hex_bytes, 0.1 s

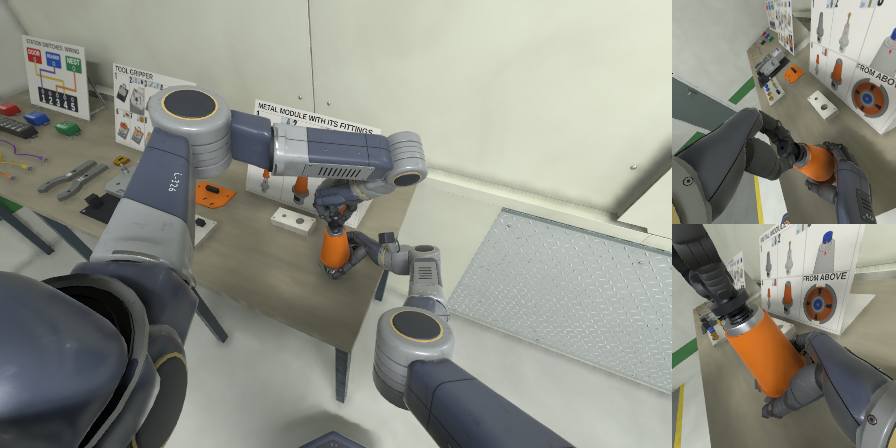R -4 632 451, -84 53 -12, -12 3 99, 88, tips 16 -6 124, 20 99 124, 6 95 126, -12 91 122, -28 93 108. L -1 479 451, -6 100 1, 89 6 -45, 12, tips 15 -32 124, 25 -59 126, 6 -59 125, -10 -43 56, -22 -42 50. Base. Head 23 48. Camera 698, 0 74 67, 100 0 0

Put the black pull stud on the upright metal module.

8008008008008008003D68008008008008008008008008008008008008008008007FE7FE80C7BC81D7FFFFF800800800800800800800800800800800800800800800800800800800800
